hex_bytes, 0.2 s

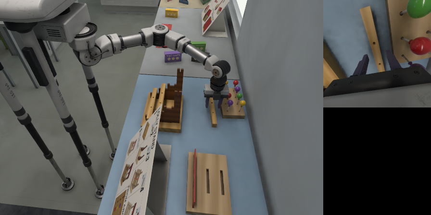R 255 813 810, 0 100 0, 100 0 -6, 51. Base. Camera 856, -1 71 70, 100 1 0

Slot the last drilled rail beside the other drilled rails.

7FD8068E17FC80E8008A6800800800
